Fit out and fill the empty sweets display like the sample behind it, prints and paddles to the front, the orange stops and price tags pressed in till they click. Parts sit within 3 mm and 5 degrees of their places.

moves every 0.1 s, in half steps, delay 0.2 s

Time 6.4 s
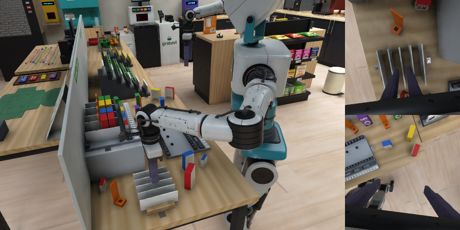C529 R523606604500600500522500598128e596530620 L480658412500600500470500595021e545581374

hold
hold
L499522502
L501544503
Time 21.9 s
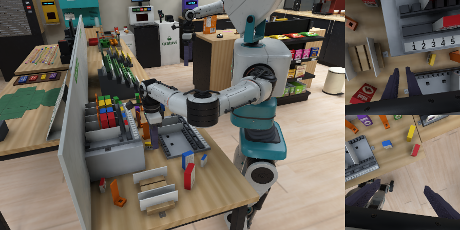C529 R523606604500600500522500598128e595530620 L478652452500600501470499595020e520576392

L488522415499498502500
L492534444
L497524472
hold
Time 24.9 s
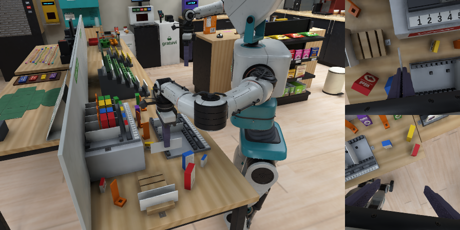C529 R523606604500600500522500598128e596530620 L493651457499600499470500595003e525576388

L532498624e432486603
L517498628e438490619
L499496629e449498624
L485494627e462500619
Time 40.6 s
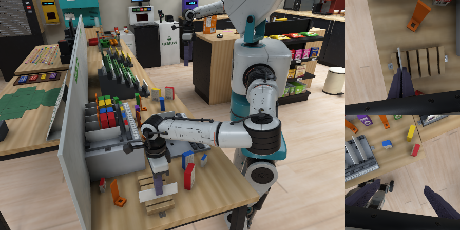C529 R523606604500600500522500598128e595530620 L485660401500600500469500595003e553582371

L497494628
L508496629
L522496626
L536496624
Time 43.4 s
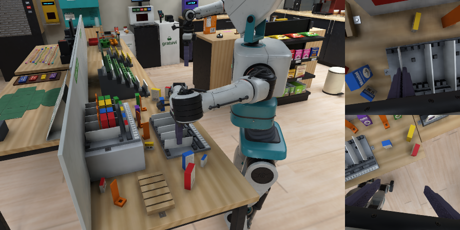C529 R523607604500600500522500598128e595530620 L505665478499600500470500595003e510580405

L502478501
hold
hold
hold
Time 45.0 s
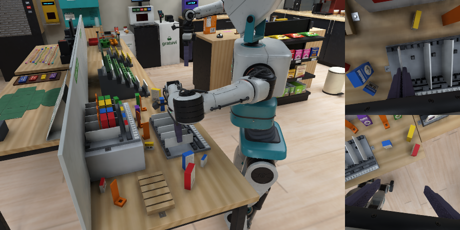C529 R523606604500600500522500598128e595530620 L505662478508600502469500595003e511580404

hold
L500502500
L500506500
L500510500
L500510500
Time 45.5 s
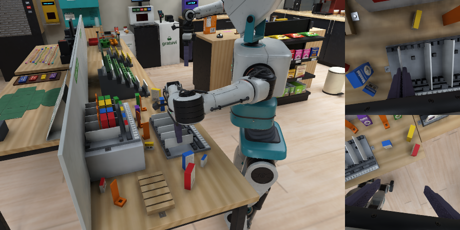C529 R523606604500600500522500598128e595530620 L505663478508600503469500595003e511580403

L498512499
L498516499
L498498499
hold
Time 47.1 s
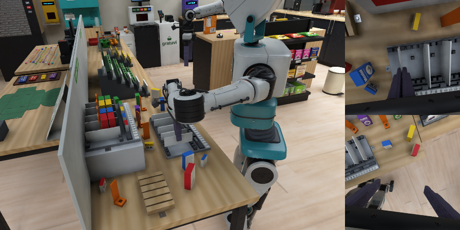C529 R523606604500600500522500598128e595530620 L505660478507600502469500595003e512579403

hold
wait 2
L500500500
L500504500
L500510500
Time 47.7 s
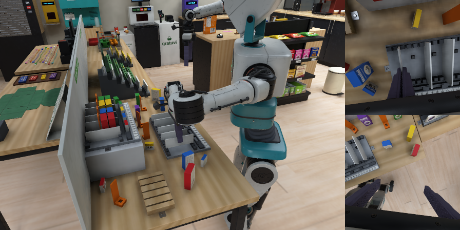C529 R523606604500600500522500598128e595530620 L506663478508600502469500595003e511581404

L500512500
L500510500
L500510500
L500512500
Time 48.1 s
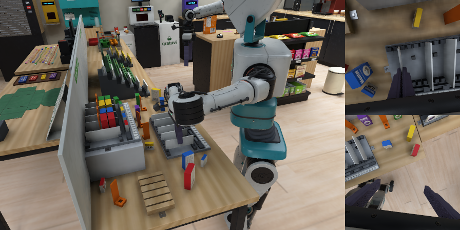C529 R523606604500600500522500598128e595530620 L506665478508600502469500595003e511581404

L498510499
hold
L500500500
hold
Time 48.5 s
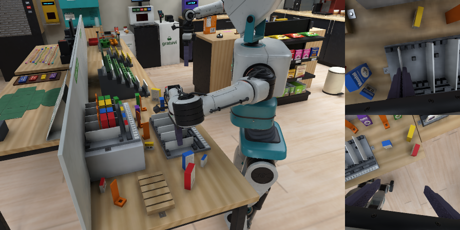C529 R523606604500600500522500598128e595530620 L506667478508600502469500595003e511583404

hold
L500502500
L500504500
hold
hold
L500504500500500500511
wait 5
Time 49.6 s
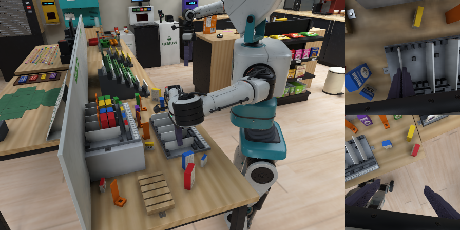C529 R523606604500600500522500598128e595530620 L506667478507600502469500595009e511583404

L500480500
L500444500
L488424508500508500500e498460504
L469428519500522500500
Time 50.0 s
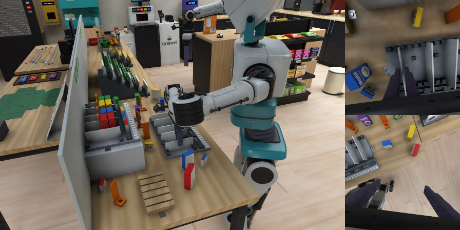C529 R523606604500600500522500598128e595530620 L506664478507600502469500595014e511582404

L451446531499542502534
L437468537498562504500
L429480540500574504500
L428484542500578504500
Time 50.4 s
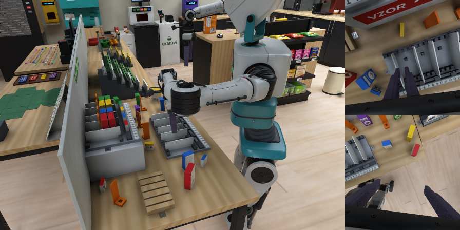C529 R523606604500600500522500598128e595529620 L498650483507600501493500600014e509575408

L427484544502578505500e479494556
L427484544502578505500e483490558
L426486543504578506500
L426488543504578506500
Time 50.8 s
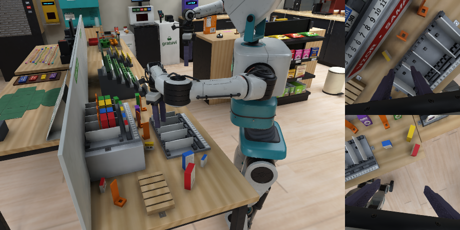C529 R523606604500600500522500598128e595529620 L482646493504600498550499587048e504574421

L433498542505566504500
L445520534503542503500
L463526523501522503500
L483514508
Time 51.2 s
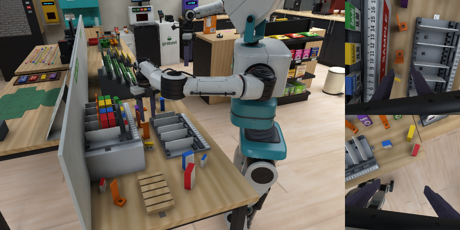C529 R523606604500600500522500598128e595530620 L467645502501600500586499550048e501575434

hold
hold
L500500500
L500516500
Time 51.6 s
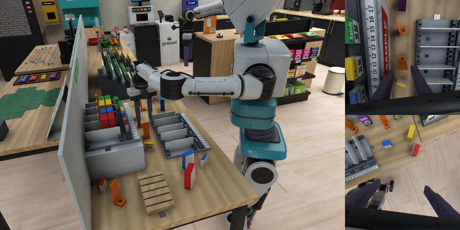C529 R523606604500600500522500598128e595530620 L463648504500600500589500545048e500577438

L502542501
L502556501500498500500e501522498
L502554501e499516502
L500538500501500503460e499514502
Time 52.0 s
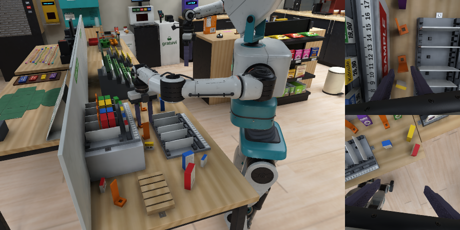C529 R523606604500600500522500598128e595530620 L464654504500600500589500545048e500579438

L500518500500500500460
L500502500500500500460
hold
hold
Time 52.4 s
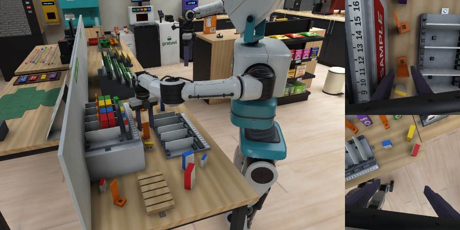C529 R523606604500600500522500598128e595530620 L464660504500600500589500546048e500582439

L500498500500500500469
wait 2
L500500500
hold
L502482501500494500500
L504452500500484500500
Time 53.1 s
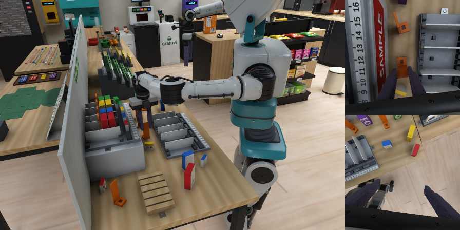C529 R523606604500600500522500598128e595530620 L464660504500600500589500546031e500582439

L512430499500466500500
L524428500500444500500
L537436501501430498500e505460485
L548446500501426498500
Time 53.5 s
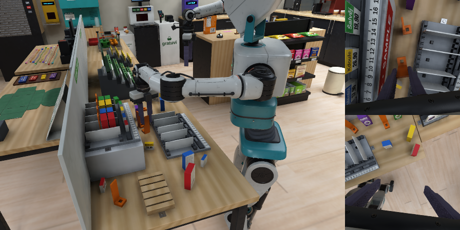C529 R523606604500600500522500598128e595530620 L466649504499600500578501562031e500578437

L558456498501424498500
L566468499501424498500
L571482499499424497500
L572492500499424497500e506482487
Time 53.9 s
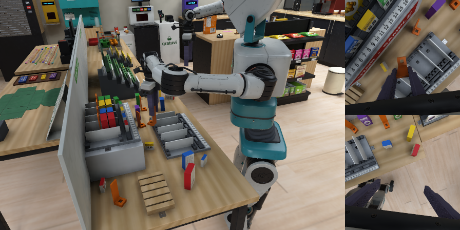C529 R523606604500600500522500598128e595530620 L477638504499600501532500595031e501570433

L564514500501432498500e504488491
L551544499501448498500e500512491
L533566500501466498500e496528500
L513576499500484500500
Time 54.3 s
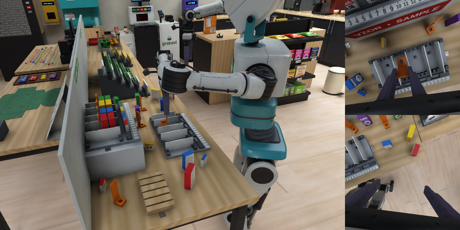C529 R523606604500600500522500598128e595530620 L492639504499600500480500598031e502567429

L502560501
L500528500
L500504500
hold
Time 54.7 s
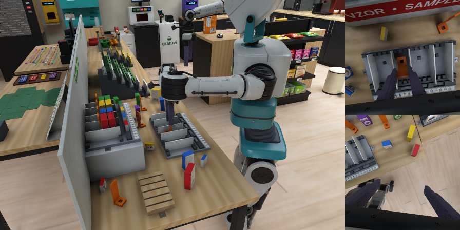C529 R523606604500600500522500598128e595530620 L495653503500600500469500595031e501574429

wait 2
L502506501
L502512501
L502516501
L502518501501500498500
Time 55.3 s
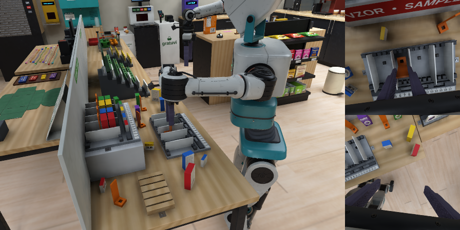C529 R523606604500600500522500598128e595530620 L495653504499600500469500595031e501574429

L500520500
L500520500
L500522500
L500528500
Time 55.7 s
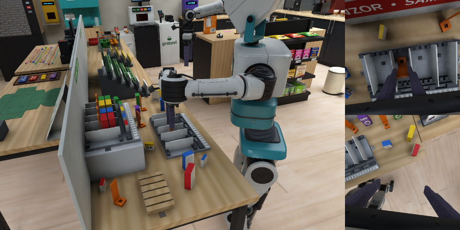C529 R523606604500600500522500598128e595530620 L495657504500600500469500595031e501576430

L498530499
hold
hold
L500514500
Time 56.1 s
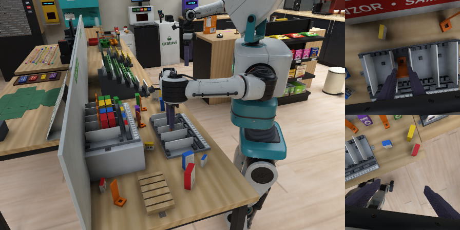C529 R523606604500600500522500598128e595530620 L495657503500600500469500595031e501577430

L500502500500502500511
L500500500
hold
L500498500500500500500
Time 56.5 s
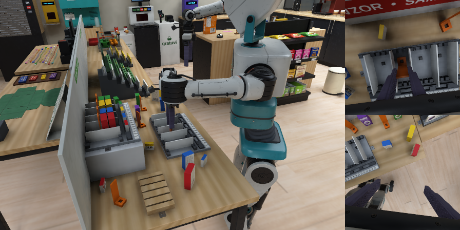C529 R523607604500600500522500598128e595530620 L495657503500600500469500595032e501577430

hold
L500492500
L500478500
L500454500e503472499
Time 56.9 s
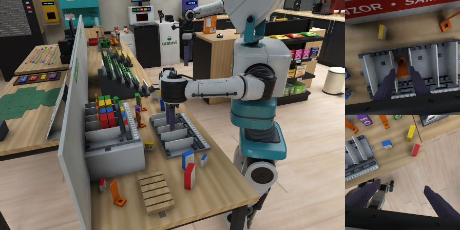C529 R523606604500600500522500598128e595530620 L495657504500600500469500595042e501577430

L499434497e505462494
L497434483e509464480
L492448464501502498506
L484468429500508500500
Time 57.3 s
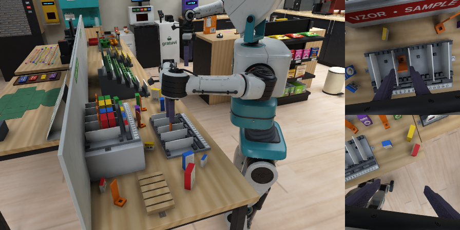C529 R523606604500600500522500598128e595530620 L495645503499600500470500595042e502571429

L479488401500514500500
L477500386500518500500
L474504383498522499500
L471504384498524499500e554508415
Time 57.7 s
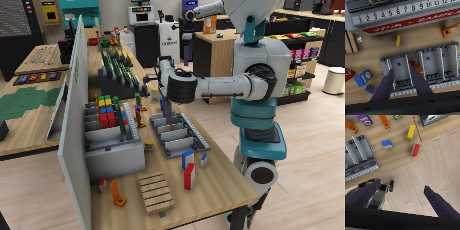C529 R523606604500600500522500598128e595530620 L491639486500600501477499597048e507569414

L468504385498526499500
L462502389498526499500
L455504390497526501500
L447504393497526501500
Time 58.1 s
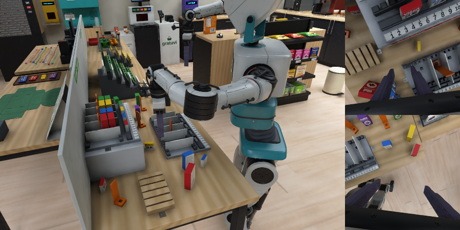C529 R523606604500600500522500598128e596530620 L484640460500600501496499600048e519572395

L443504398499526502500e529502474
L437504401499526502500
L429502404497526501500
L426504407498526499500
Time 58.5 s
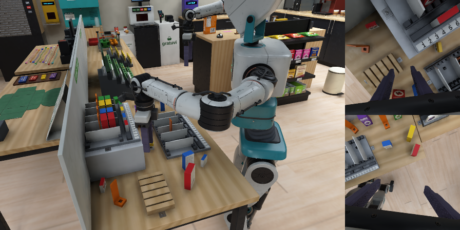C529 R523606604500600500522500598128e596530620 L473641436500600501515499599048e528574385

L421504412499526502500
L421506412499522502500
L425512418497516501500
L441526436497510503500
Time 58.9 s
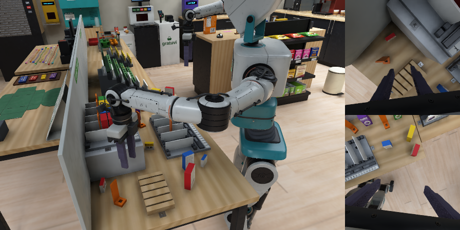C529 R523606604500600500522500598128e595530620 L456642416500600501534499594048e526575386

L461534460
L480524482
hold
hold
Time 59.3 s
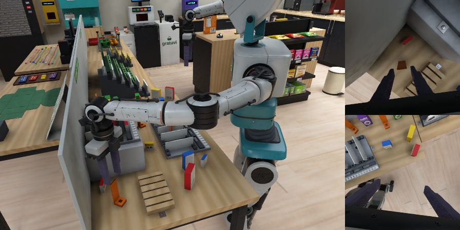C529 R523606604500600500522500598128e595530620 L445647403500600501539499592048e520578392

hold
L499528502500502500500e499502502
L501556503
L501560503500502500500
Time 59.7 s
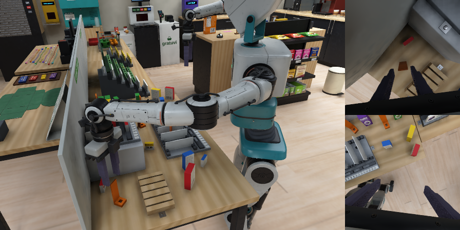C529 R523606604500600500522500598128e595530620 L445648403499600500540500592048e520578393

L501548503500502500460
L500526500500500500460
L500508500500500500460
L500498500500500500467
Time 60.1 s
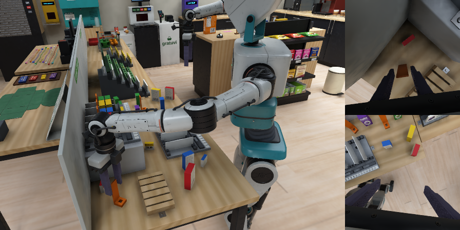C529 R523606604500600500522500598128e595530620 L445660403500600500541500591044e519581393

hold
hold
L501496503
L511472509500502500500
L525448522500508500500
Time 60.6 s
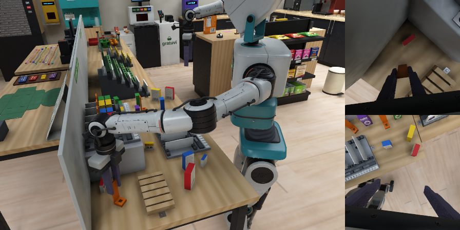C529 R523606604500600500522500598128e595530620 L445660403500600500541500591031e519582394

L553444544500522500500
L577450563501538498500
L584456571501556498500e545484463
L584462573501570498500e534488474
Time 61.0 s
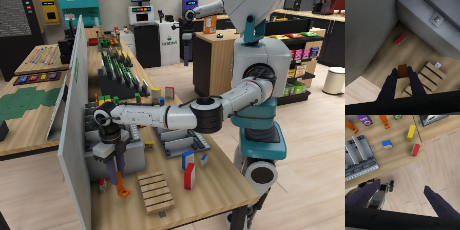C529 R523606604500600500522500598128e595530620 L451651409499600500548501588031e524579388

L581464574502574496500e523490484
L576464576502576496500e512488492
L569464580501576498500
L567464585501576498500
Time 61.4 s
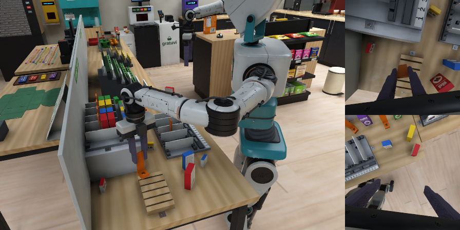C529 R523606604500600500522500598128e595530620 L469642425499600500584501555031e532576382

L558462590501576498500
L552464594501576498500
L546464597501574498500
L541464599501574498500e450470552
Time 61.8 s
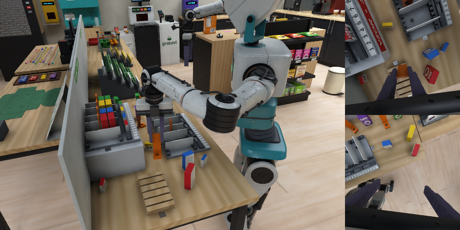C529 R523606604500600500522500598128e595530620 L484634443499600500600501500031e530573384

L535470601501574498500
L533482603501574498500
L530514599501574498500
L526546588502572501500
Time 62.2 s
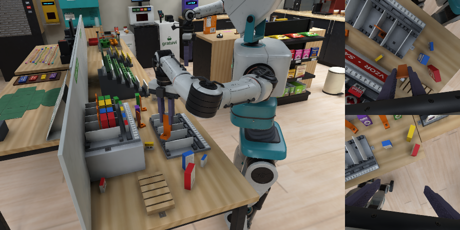C529 R523606604500600500522500598128e595530620 L493626465500600500584500445031e519568395

L520580568502560501500e465526552
L513602543503548499500
L506598520503530499500
L501580507502512501500
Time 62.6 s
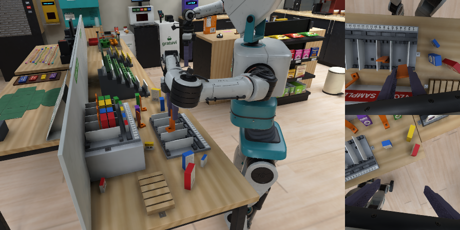C529 R523606604500600500522500598128e595530620 L499636484500600499544499410031e509570410

L499544502
L501514498
L501500498500500500500
hold
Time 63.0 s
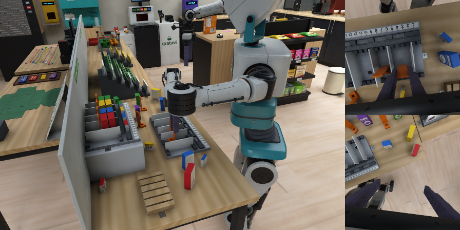C529 R523606604500600500522500598128e595530620 L500652487501600500530500405031e507578412

hold
L502504501
L504512502
L502518501
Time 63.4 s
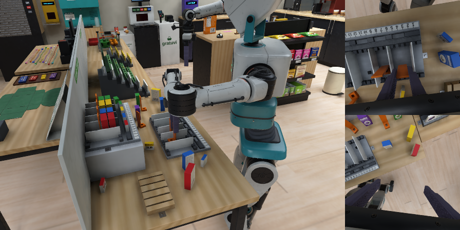C529 R523606604500600500522500598128e595530620 L500653487500600500530500405031e507578412

L500518500
L500518500
L500520500
L500522500
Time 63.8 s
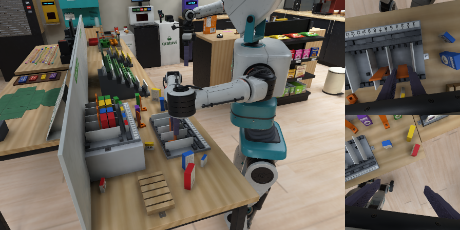C529 R523606604500600500522500598128e595530620 L501656487501600500530500405031e507580413

L500528500
L498530499
hold
hold
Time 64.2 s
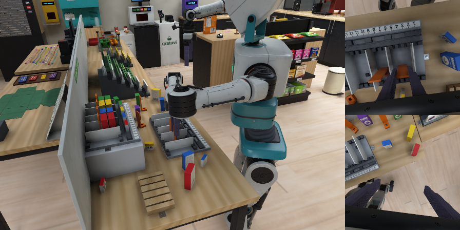C529 R523606604500600500522500598128e595530620 L501657487500600500531500405031e506580413

L498514499
Re498500499 L498502499500500500511e499492502
L499500502
hold
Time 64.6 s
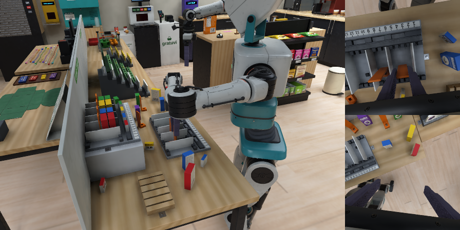C529 R523607604500600500522500598128e595530620 L501657487500600500531500405031e507581413

L500500500
L501498498
L500490500
L500478500
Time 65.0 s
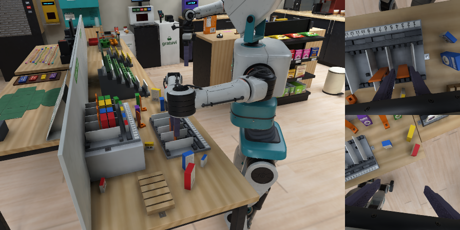C529 R523606604500600500522500598128e595530620 L501657487500600500531500405042e506580413

L500454500
L496432498
L482438496
L461462494499504502488
